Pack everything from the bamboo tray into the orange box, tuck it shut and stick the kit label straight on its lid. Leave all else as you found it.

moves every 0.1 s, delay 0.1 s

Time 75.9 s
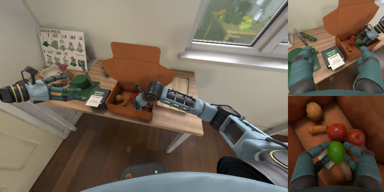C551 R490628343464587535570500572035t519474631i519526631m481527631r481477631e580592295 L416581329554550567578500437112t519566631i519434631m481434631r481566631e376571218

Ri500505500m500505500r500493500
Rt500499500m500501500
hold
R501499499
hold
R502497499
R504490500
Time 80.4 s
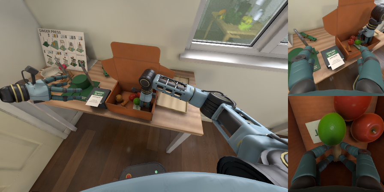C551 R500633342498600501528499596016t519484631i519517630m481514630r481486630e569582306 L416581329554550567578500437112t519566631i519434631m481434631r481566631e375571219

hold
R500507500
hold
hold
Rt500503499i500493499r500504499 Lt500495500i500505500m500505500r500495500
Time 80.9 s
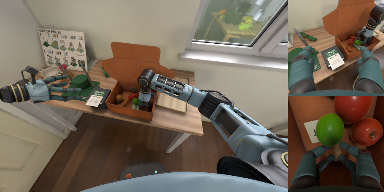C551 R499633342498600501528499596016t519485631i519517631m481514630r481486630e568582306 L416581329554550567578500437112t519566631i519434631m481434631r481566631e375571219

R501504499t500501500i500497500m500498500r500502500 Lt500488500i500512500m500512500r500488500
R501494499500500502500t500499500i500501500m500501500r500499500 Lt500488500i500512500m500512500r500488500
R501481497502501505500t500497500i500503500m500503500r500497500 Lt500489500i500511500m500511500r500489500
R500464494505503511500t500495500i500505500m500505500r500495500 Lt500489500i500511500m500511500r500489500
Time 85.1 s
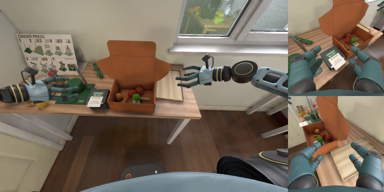C551 R547583351427550547554500584071t519456631i519544631m481544631r481456631e625542264 L416581329555550567578500437072t519544631i519456631m481456631r481544631e378571217

L500499500 B484558441
B485551447
B488542456
B491531468
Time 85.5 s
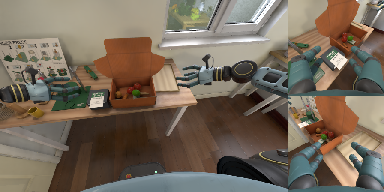C551 R548583351427550548555499584071t519456631i519544631m481544631r481456631e626542263 L416581329555550567578500437072t519544631i519456631m481456631r481544631e378571218

B494518482
hold
hold
hold
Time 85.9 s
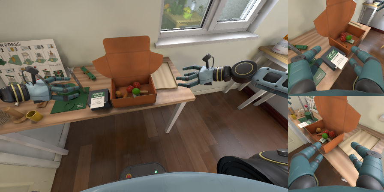C551 R548584351427550547555500584071t519456631i519544631m481544631r481456631e624542259 L416581329555550567578500437072t519544631i519456631m481456631r481544631e375571219

hold
hold
hold
hold
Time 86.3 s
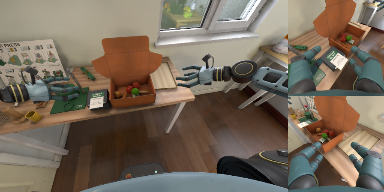C551 R547584351427550547554500584071t519456631i519544631m481544631r481456631e624542259 L416581329555550567578500437072t519544631i519456631m481456631r481544631e375571218

hold
R497497511500498500500t500504500i500496500m500496500r500503499 L501498512500501500500t500496500i500503500m500504500r500497500
R493495522500497499500t500506500i500495500m500495500r500504499 L501496524499503501500t500495500i500505500m500505500r500495500
R492494529i500495500m500495500r500504500 L497496530499502501500t500495500m500505500
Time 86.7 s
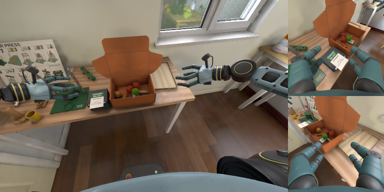C551 R547583353427550546553500585068t519458631i519542631m481542631r481457631e623543260 L416581331556550567577500436069t519542631i519457631m481457631r481543631e375570219

R494495529499499499500t500505500i500495500m500495500r500505500 L493496529t500495500i500505500m500505500r500495500e496483529
R494495526499499499500t500505500i500495500m500495500r500505500 L494495525500500501500t500495500i500505500m500505500r500495500e503514528
R493494522500498499500t500505500i500495500m500495500r500505500 L498495523500501501500t500495500i500505500m500505500r500495500
R493495522500498499500t500505500i500495500m500495500r500505500 L499496523500502501500t500495500i500505500m500505500r500495500
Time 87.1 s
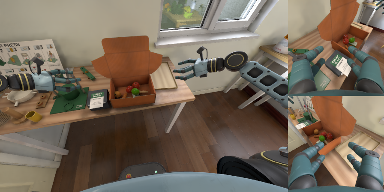C551 R544581362426551544551500586056t519465631i519537631m481537631r481463631e620560269 L415579340556551565576500435058t519536631i519463631m481463631r481537631e372562228

R493495527500498499500t500505500i500495500m500495500r500505500 L499496528499502501500t500495500i500505500m500505500r500495500
R489492540500497498500t500505500i500495500m500495500r500505500 L498495541499503501500t500495500i500505500m500505500r500495500
R485489553499496498500t500505500i500495500m500495500r500505500 L498492555499504502500t500495500i500505500m500505500r500495500
R482488562499495498500t500505500i500495500m500495500r500505500 L498491565498504502500t500495500i500505500m500505500r500495500
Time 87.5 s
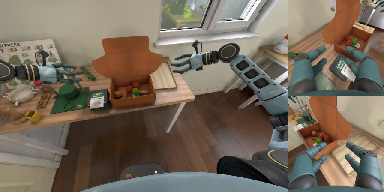C551 R541579374425552541548500588045t519470631i519532631m481531631r481468631e613569280 L414578352558552562573500432046t519530631i519468631m481468631r481532631e376571242

R478490561499494497500t500505500i500495500m500495500r500505500 L501493565498504503500t500495500i500505500m500505500r500495500
R474496550499495497500t500505500i500495500m500495500r500505500 L509500555499504503500t500495500i500505500m500505500r500494500
R471503535500497498500t500505500i500495500m500495500r500505500 L517506541t500495500i500506500m500505500r500494500
R471511517t500504500i500495500m500495500r500505500 L522513524500501501500t500495500i500506500m500505500r500494500
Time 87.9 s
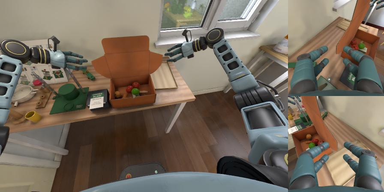C551 R534577392424555534541501591033t519477631i519526631m481526631r481473631e594569299 L415577372560555557569500428035t519524631i519473631m481474631r481526631e388571265

R474515505501500499500t500504500i500495500m500495500r500505500 L523516512t500495500i500506500m500505500r500494500
R478516498t500504500i500495500m500495500r500505500 L521517504t500495500i500506500m500505500r500494500
R482513496t500504500i500495500m500495500r500505500 L517514502t500495500i500506500m500505500r500494500
R486511497t500504500i500495500m500495500r500505500 L513511501t500495500i500506500m500505500r500494500
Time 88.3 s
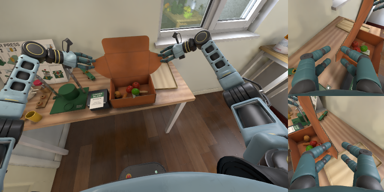C551 R525582395424556534541500591023t519482631i519521631m481521631r481479631e585570304 L422582378560556557569500427022t519518631i519480631m481479631r481519631e393572272

R489509497t500504500i500495500m500495500r500505500 L511508501t500495500i500506500m500505500r500494500
R490508497t500504500i500495500m500498500r500505500 L511508500t500499500i500506500m500505500r500494500
R491507497t500499500i500495500m500501500r500505500 L510506500t500501500i500506500m500501500r500494500
Ri500495500m500501500r500505500 L507505500i500506500r500494500
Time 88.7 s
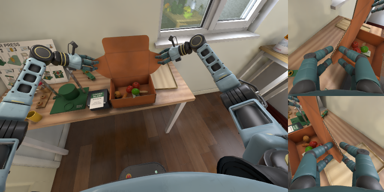C551 R521585395425556534541500591013t519486631i519515631m481518631r481484631e585572304 L426585378560556557569500428011t519514631i519487631m481483632r481513631e394574273

Ri500495500r500505500 Li500506500r500494500
Ri500495500r500505500 Li500506500r500494500
R500499498i500495500r500505500 Lt500499500i500502499m500503499r500498499
Ri500495500r500505500 Lt500494498i500507496m500510497r500493496
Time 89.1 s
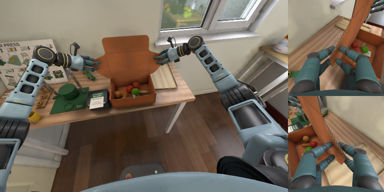C551 R520586395425556534541500591010t519484631i519510631m481519631r481490631e584572304 L427586379560556557569500428006t519515631i519493631m481483631r481506631e395575272

Ri500495500r500505500 Lt500490496i500511493m500515494r500489493
Rt500503499i500496498m500494498r500504498 Lt500489496i500513493m500517494r500487493
Rt500507498i500491495m500488496r500508496 Lt500490496i500511494m500514494r500490494
R501499499t500510497i500486492m500483494r500513493
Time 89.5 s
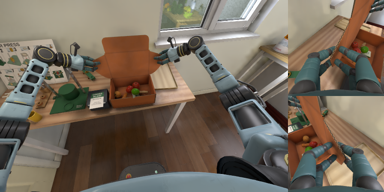C551 R520586395425556534541500591004t519485630i519505631m481517631r481495630e584572304 L427586379560556557569500427001t519513630i519496629m481487630r481502629e395575272

Rt500508497i500489494m500488495r500509495
Ri500489494m500489496r500510495
Rt500508497i500489494m500488495r500511494
hold
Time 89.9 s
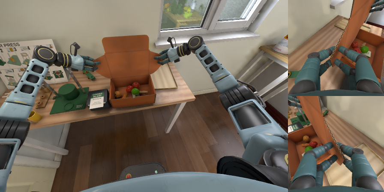C551 R520587395424556534541500591001t519486630i519503630m481513630r481497629e584572304 L428586379560556557569500427001t519513630i519496629m481487630r481503628e395575273

hold
Rr500510494
R501499498 L500499497500499500500
R501499491501504501500 L502499490501497500500
R501499483503507501500e523508484 L505500482503494500500
R500500475504512501500 L509501476504491500500e480509471
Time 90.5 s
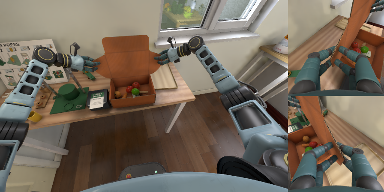C551 R520587393425556536543500590000t519487630i519503630m481513630r481497629e585573303 L428586377559556558570500429000t519513630i519496629m481487630r481503628e394575271

R497501472504515501500 L512501473504487500500e479507468
R494501474503518501500 L515502475503484500500
R491502477503520502500 L518502478503481499500
R488502480503521503500 L521502481503479499500
